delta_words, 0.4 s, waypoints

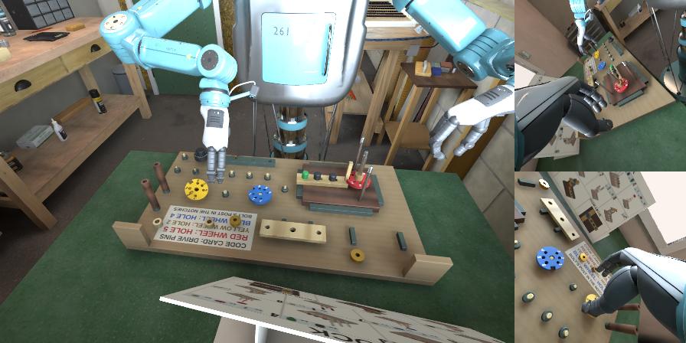R -103 392 463, -14 99 3, -1 3 -100, 67, tips 15 6 124, 24 88 125, 6 88 125. L 379 324 417, 0 100 0, 100 0 7, 26, tips 15 -26 124, 24 -68 126, 6 -68 125. Base. Camera 1306, -2 66 75, 100 3 0

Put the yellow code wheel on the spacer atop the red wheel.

R left 36 down 26 near 10 tipaway 6 cw 26 tipleft 9 close 1t500500500i500500500m500500500 L right 0 open 1t500500500i500500500m500500500 B500500500
